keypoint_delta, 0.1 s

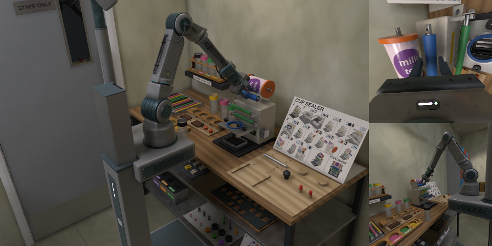R 292 735 1738, 53 76 37, -62 65 -44, 41. Base. Camera 1785, -3 46 89, 100 7 0

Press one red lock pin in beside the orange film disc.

R496491482497502503499501499 B500500500
